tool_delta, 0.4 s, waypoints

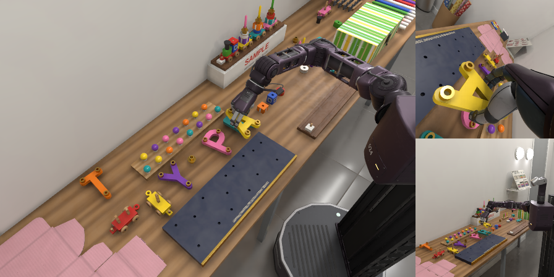R 111 837 734, -16 99 2, -62 -8 -78, 50, tips 13 8 104, 19 73 105, 5 69 105, -8 35 47, -19 35 43. Base. Camera 994, 0 79 61, 100 1 0

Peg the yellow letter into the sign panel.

R500500500500500500485t501516498i499492500m500492498r500500500l500500500 B533546502
